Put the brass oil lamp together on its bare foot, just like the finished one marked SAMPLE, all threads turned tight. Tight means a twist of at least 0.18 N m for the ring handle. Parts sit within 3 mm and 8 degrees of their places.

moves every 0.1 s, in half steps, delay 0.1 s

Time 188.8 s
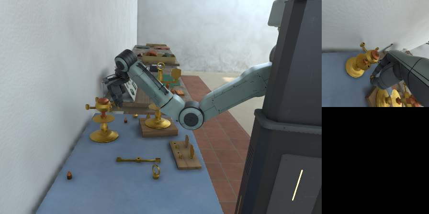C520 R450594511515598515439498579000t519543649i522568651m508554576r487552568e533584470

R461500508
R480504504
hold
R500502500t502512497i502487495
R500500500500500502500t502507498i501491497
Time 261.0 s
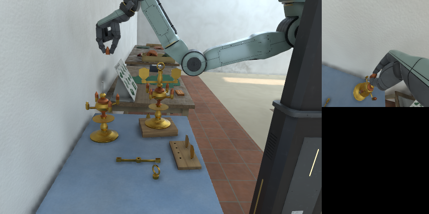C520 R447531484497600501401497513003t520541648i521573650m508554575r486551568e536539480

B463499532
R502500508 B473499523
B483499514
R500500508498500500500 B493500506
B504500501
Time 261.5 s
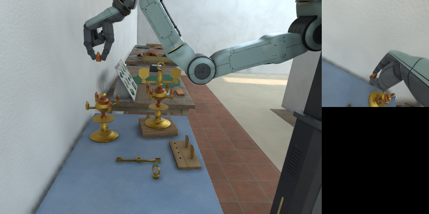C520 R449531451497600501400497504003t520541648i521573650m508554575r486551568e538539460

R500500508 B515500501
B525500502
B533500504
B541500506
B548500508
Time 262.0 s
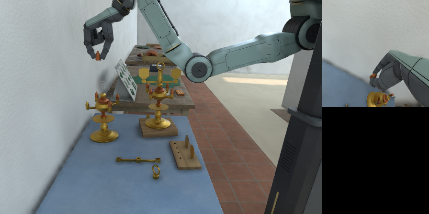C520 R446531462496600501400496503003t520541648i521573650m508554575r486551568e534540473

B554500509
B557500509
B559500509
B559500510
B556500510
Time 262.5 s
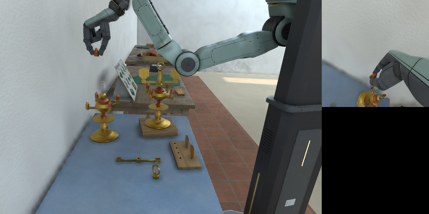C520 R437531486497600500400497500003t520541648i521573650m508554575r486551568e525540500

B553500509
B548500508
B541500507
B533500506
B524500504
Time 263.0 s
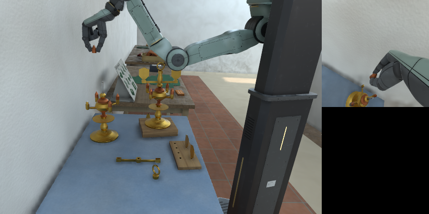C520 R430531506497600500400497497003t520541648i521573650m508554575r486551568e517540521

B514500502
hold
hold
hold
hold
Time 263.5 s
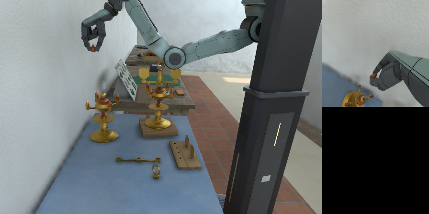C520 R428531508497600500400497496003t520541648i521573650m508554575r486551568e516540523

hold
R497518505500502500500 B500500500
R493540506500504500500
R485568509502506500500
R482586514502508500500
